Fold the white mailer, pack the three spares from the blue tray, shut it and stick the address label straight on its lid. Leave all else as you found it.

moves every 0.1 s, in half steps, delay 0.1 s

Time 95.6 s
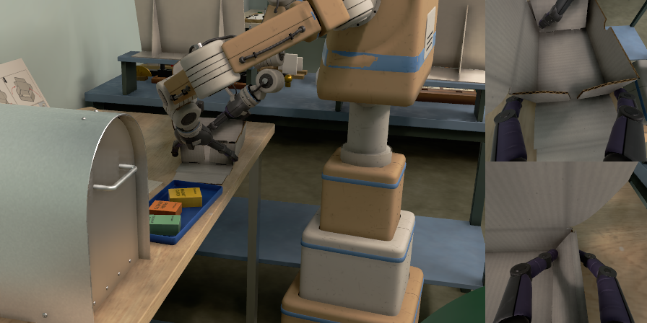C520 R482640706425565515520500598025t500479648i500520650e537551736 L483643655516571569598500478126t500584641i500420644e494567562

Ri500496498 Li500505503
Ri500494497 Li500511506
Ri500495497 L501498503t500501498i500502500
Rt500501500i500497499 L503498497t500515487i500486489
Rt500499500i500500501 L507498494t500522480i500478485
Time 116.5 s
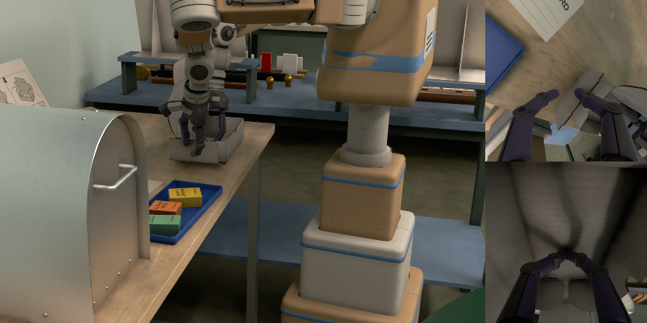C520 R485644685494596473598501482000t500495645i500505646e535555725 L477630634487593535453463580024t500521646i500481646e487536562

R516524503 L506496516498532519500
R516524503500498496500 L505496513497532521500
L505496513497532521500
L507494527493550534500t500501500
L512490542486572551500
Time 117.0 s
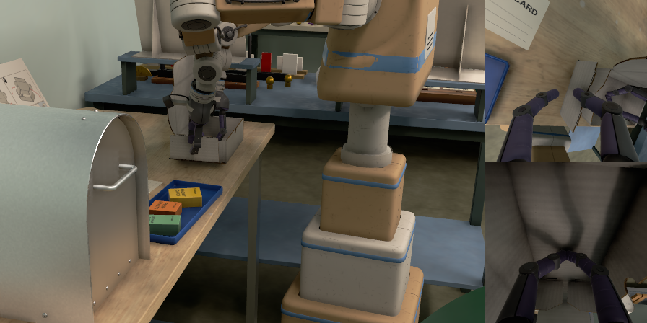C520 R485644685494596472598501482000t500494644i500504645e535555725 L478629637481591538486459590022t500519646i500481646e487536564

L514492557486558542500e491490570
L516496568491526520500
L515500566495504506500t500503501
L512506551495498502500
L507512534489494510500t500504501
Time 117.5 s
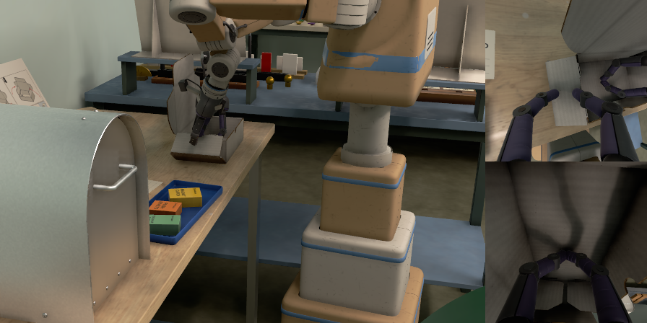C520 R485644685494596472598502482000t500495644i500504645e535555725 L481628652471588538530470591020t500518645i500481646e485535582

L501516518479488523500t500501500
L495518511476484533500t500499500i500502500
L486518511477482536500
L480518511484484537500i500503500
L479520508492488533500
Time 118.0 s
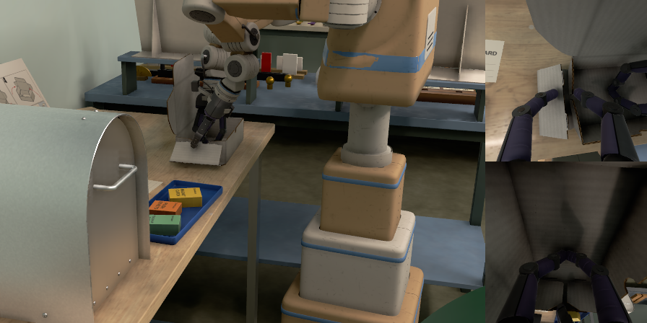C520 R485644685494596472598502482000t500494644i500504645e535555725 L479633657450584519524492597024t500520646i500480647e491539610

L478520505498492530500
L479520504501496527500i500502500
L481520503503498523500
L485518500503500517500
L490512498502500510500
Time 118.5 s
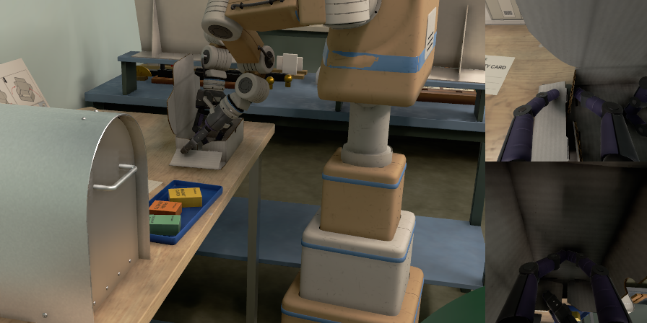C520 R485644685493596472598502482000t500494644i500504645e535555725 L472638659429569513519500598021t500520646i500482647e499550623

hold
L499500497
hold
hold
L505492504499502497500t500498499
L510478511498502490500
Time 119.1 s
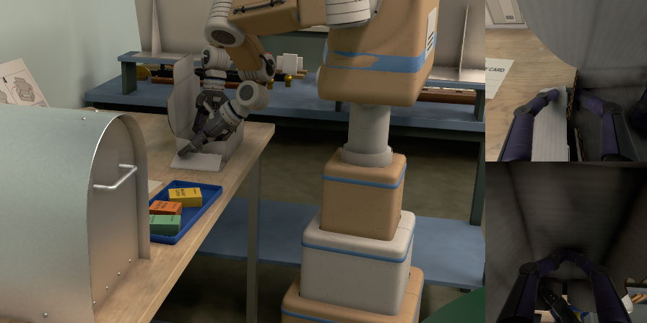C520 R485644685493596472598502482000t500494644i500504645e535555725 L471640658426566514519500598022t500521646i500482647e500552623

L517464512497500483500i500500499
L520456504495500476500
L526446496493500471500t500501500
L533436491493500466500e476418470
L528440475492500464500e478412457
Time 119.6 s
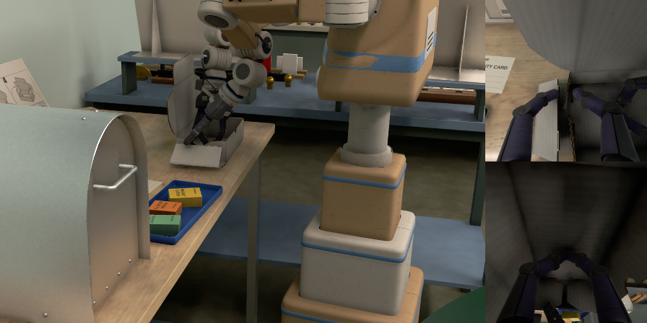C520 R485644685494596472598502482000t500495644i500504645e535555725 L476631660438578512520500598021t500519646i500481646e496541620

L521452459491500461500e476418441
L507472444489496471500
L495490438486494483500
L494502456486496492500
L498500484
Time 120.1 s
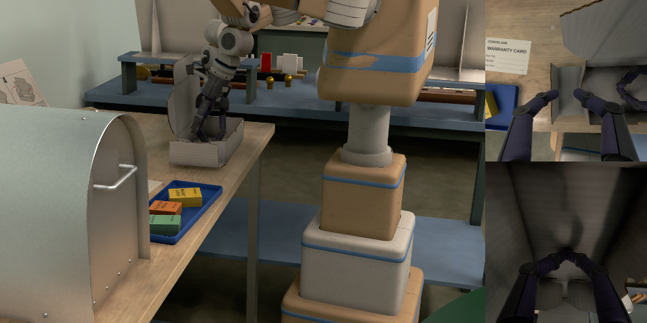C520 R485644685494596472598502482000t500494644i500504645e535555725 L480622648461592503518504598022t500520646i500481646e491525608

L502498496
hold
hold
hold
L497504527506500507500
L490510552511502514500
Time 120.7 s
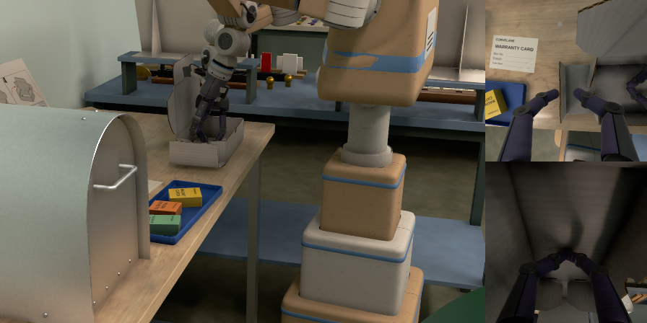C520 R485644685494596472598502482000t500494644i500504645e535555725 L479622645462592500517507598022t500520646i500481646e490525607

L486510562512504516500
L488514556511504516500
L494544539506502511500
L498568525
L502548525
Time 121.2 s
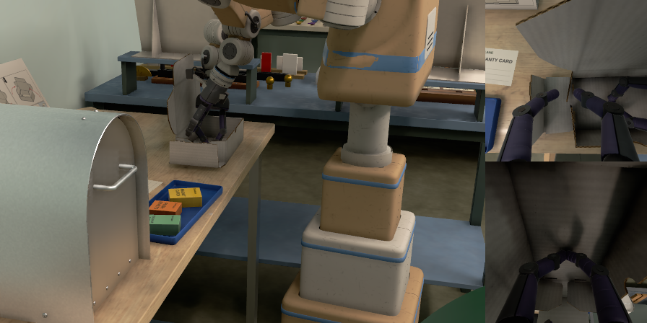C520 R485644685493596472598502482000t500494644i500504645e535555725 L476628659452587509519501598022t500520646i500481646e494532617

L507516534502502501500
L512500538e511522516
L510498526e509522510
L508498488i500500501
L513498456
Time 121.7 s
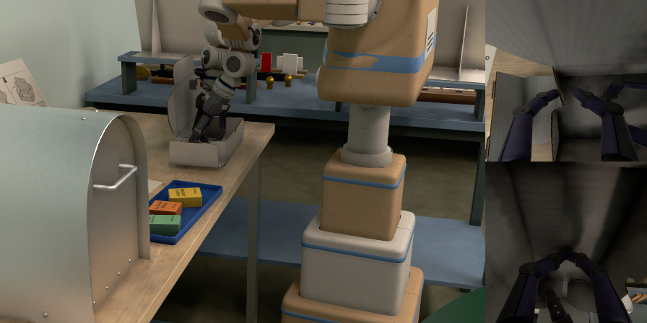C520 R485644685493596472598502482000t500494644i500504645e535555725 L477635667451587509519501598022t500520646i500481646e497540622

L548498451e493492490
L577498471e516498523
L563498502
L532500525
L512498532
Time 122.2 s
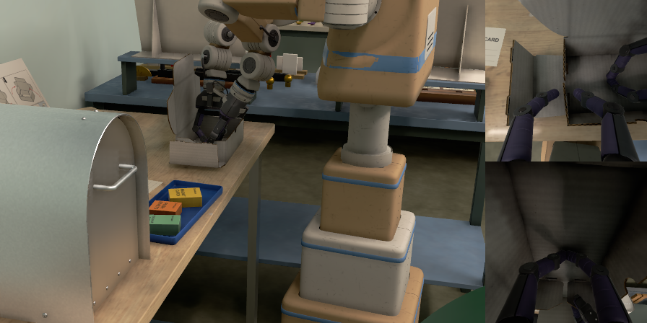C520 R485644685493596472598502482000t500494644i500504645e535555725 L489635660451587510520500598022t500520646i500481647e498540623

L506496527
L494490499i500500499
L481480470
L469452456499500493500
L466430454498500486500e454446422
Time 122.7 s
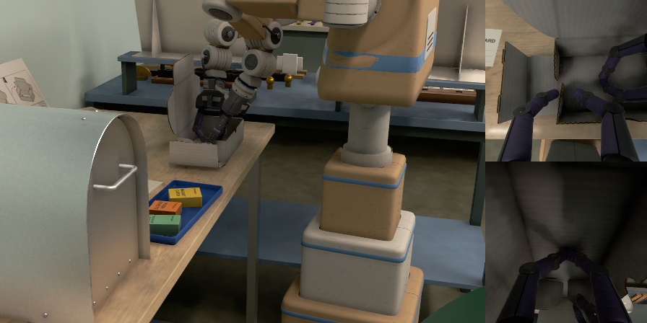C520 R485644685493596472598502482000t500494644i500504645e535555725 L488633662451587510520500598022t500520646i500481646e498538623

L469446447503502484500
L474478436508504486500
L477492433509506489500
L479494438509506489500
L488496462
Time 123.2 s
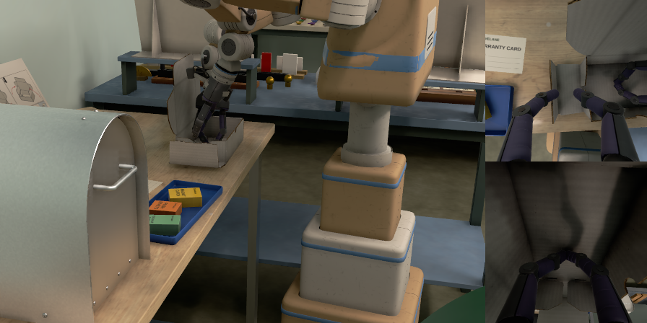C520 R485644685494596472598502482000t500494644i500504645e535555725 L480623646462591515522494597022t500520646i500481646e487530597

hold
hold
hold
L501524503
L502550505
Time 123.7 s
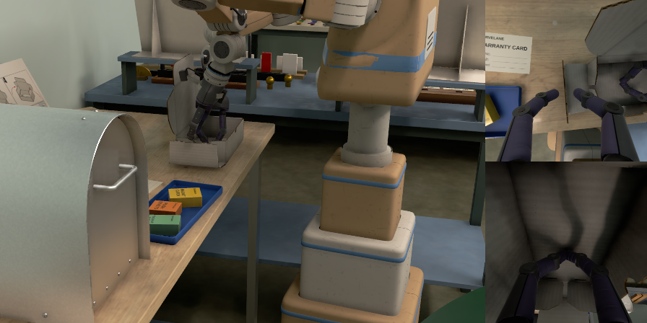C520 R485644685494596472598501482000t500494644i500504645e535555725 L479623642465592517523491597022t500520646i500481646e485530588

L504554506
L505542504
L505530504
L504518502
L502508501
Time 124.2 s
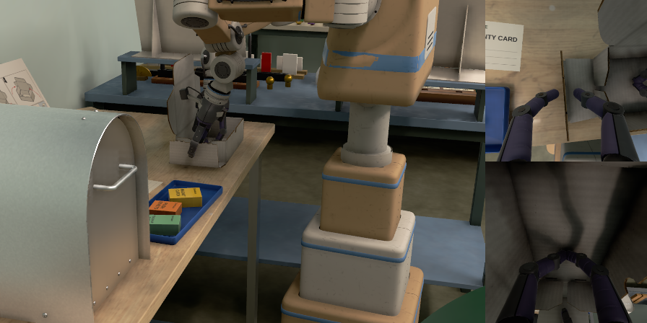C520 R485644685494596472598501482000t500494644i500504645e535555725 L479635643465592517523491597022t500520646i500481646e485539590

hold
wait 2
Lt500496500i500504500
hold
hold
Lt500496500i500504500
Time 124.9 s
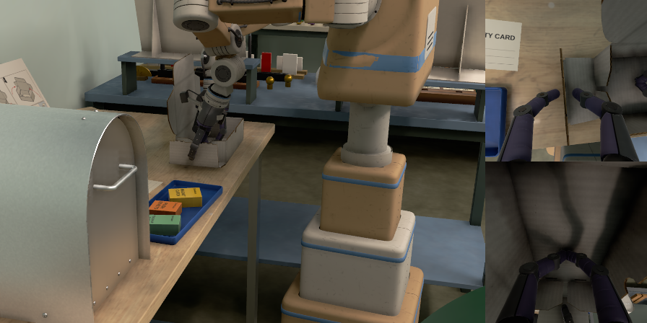C520 R485644685494596472598501482000t500494644i500504645e535555725 L479636643465592517523491597017t500517646i500483646e485540590

Lt500496500i500504500
Li500504500
Lt500496500i500504500
Lt500496500i500504500
Li500504500
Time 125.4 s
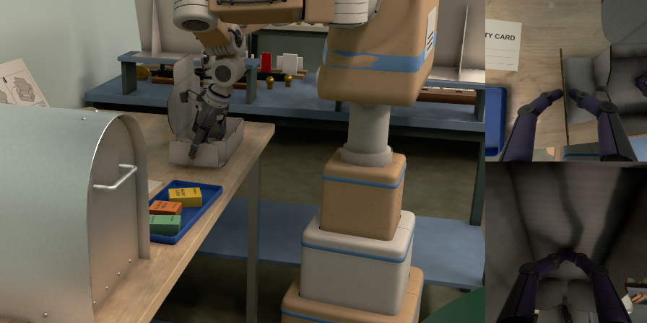C520 R485644685494596472598501482000t500494644i500504645e535555725 L479636643465592517523491597007t500512646i500488646e485540590

Lt500496500i500502500
Lt500496500i500499500
hold
Lt500498498i500508497
Lt500494496i500517493
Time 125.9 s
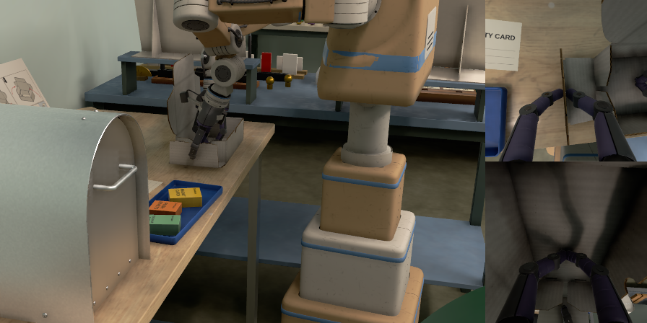C520 R485644685494596472598501482000t500494644i500504645e535555725 L479636643465592517523491597001t500507646i500489647e485540590

Lt500490495i500522490
Lt500489495i500518491
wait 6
L504496502
L504494502
L503490503498500499500
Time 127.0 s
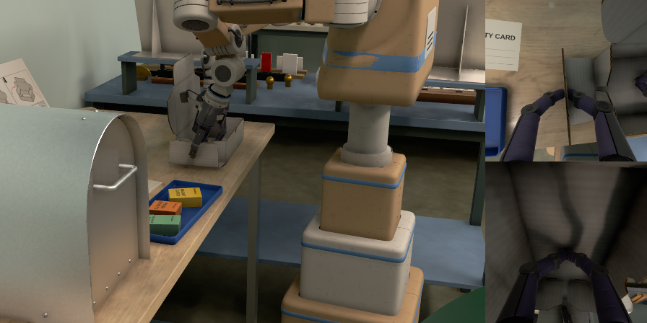C520 R485644685494596472598501482000t500495644i500504645e535555725 L479636643465592517523491597000t500507645i500493646e485540590

L504482506
L504474511497498501500
L506468516495498502500
L506466520493498501500
L507468523493496501500
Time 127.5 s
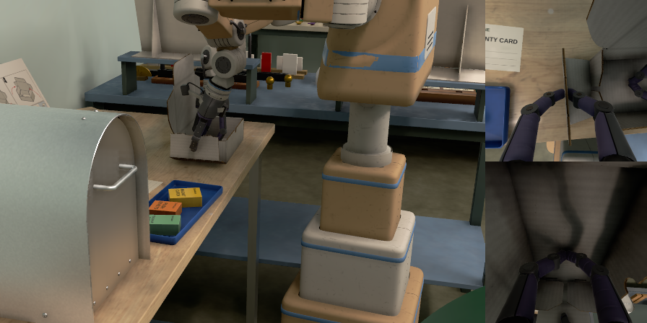C520 R485644685494596472598501482000t500495644i500504645e535555725 L479631645465592515522493597000t500507645i500493646e486537594

L508470526493496501500
L508472530495498502500
L509474533495498502500e517474549
L511478535493498501500e522472554
L511482535493498501500e525476553
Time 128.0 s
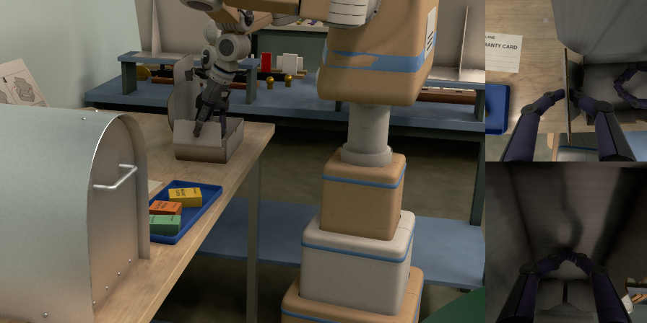C520 R485644685494596472598501482000t500495644i500504645e535555725 L481625652464593509520499598000t500507645i500493646e489531606

L509484533495498502500
L507488527
L506492516497498501500
L504494506
L503494503
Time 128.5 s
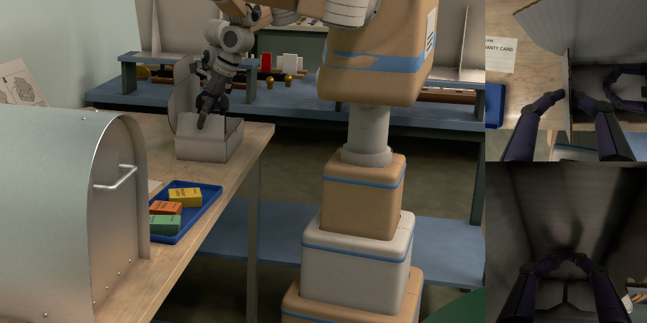C520 R485644685494596472598501482000t500495644i500504645e535555725 L482622659463593503518504598000t500507645i500493646e494528616

hold
hold
L499498487504502500500t500491495i500513494
L498500471509504500500t500497498i500504498
L496502461512506497500t500501500i500499500
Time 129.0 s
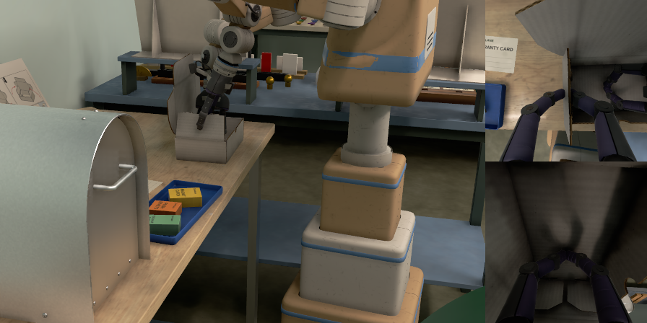C520 R485644685494596472598501482000t500494644i500504645e535555725 L482623658463593505519502598000t500507645i500492646e493528615

L492502459515506496500t500503500i500497500
L493494462520508496500t500505500i500495500
L496480465520508496500t500511500i500489500
L496452470514506498500i500491500
L496432474510504498500t500506500i500494500
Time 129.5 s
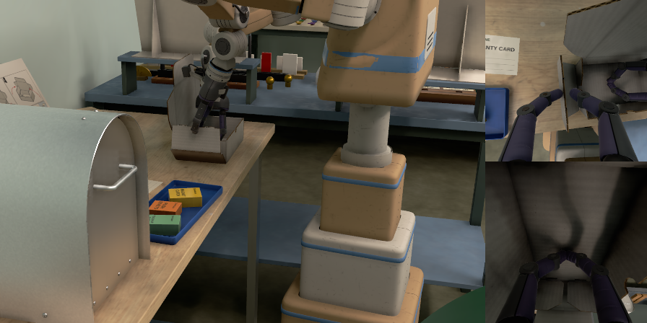C520 R485644685494596472598501482000t500495644i500504645e535555725 L480620648466592522525486596015t500516646i500485646e486527594

L499452487505502498500
L502480496
hold
hold
L493514473512506497500
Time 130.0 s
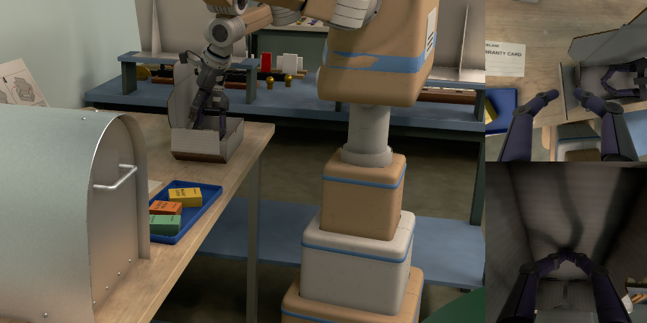C520 R485644685494596472598501482000t500495644i500504645e535555725 L480612645467591526526482595022t500520646i500481646e486522584

L485530445522510495500
L486546443524510495500
L490556458520508496500e520562397
L496562480513504499500
L501562503506502501500
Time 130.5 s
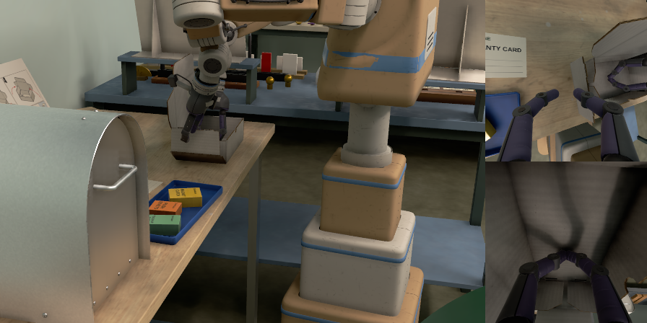C520 R485644685494596472598501482000t500495644i500504645e535555725 L476623635473586543532466589022t500520646i500481646e488534558

L504546520504502500500
L508520530
L512498538499500502500
L513486545495498502500
L514482552493496501500
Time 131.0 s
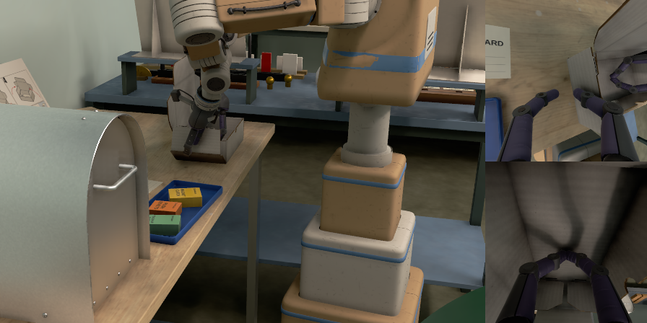C520 R485644685494596472598501482000t500495644i500504645e535555725 L478631642474586544533465588022t500519646i500481646e488542562

L513482559493496501500
L515488564493498501500t500501501
L516496566495498502500
L514504561495498502500t500502501
L512508547494498504500t500502501
